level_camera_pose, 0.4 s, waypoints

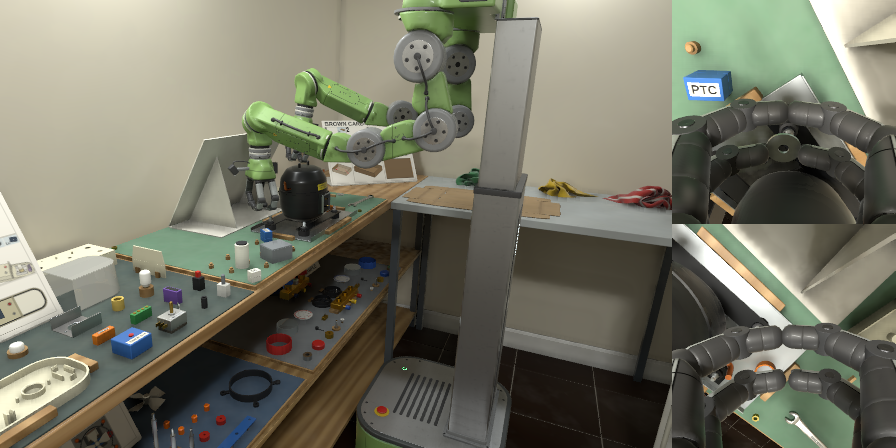R -126 252 1495, -17 98 -6, -34 -1 94, 0, tips 18 -7 130, 18 6 130, -18 11 129, -18 -7 129. L -203 351 1259, 0 100 0, -51 0 86, 0, tips 18 9 130, 18 -4 130, -18 -19 131, -18 19 131. Base. Camera 1248, 1 29 96, 100 -2 0
R468563624483598494466499594000t500500500i500500500m500500500r500500500 L449588565500600500449500586000t500500500i500500500m500500500r500500500 B500500500

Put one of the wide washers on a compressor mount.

R468563624484598494466500594000t500501499i500497499 L451592568500600500465500594000t500499499i500503499m500503499r500497499
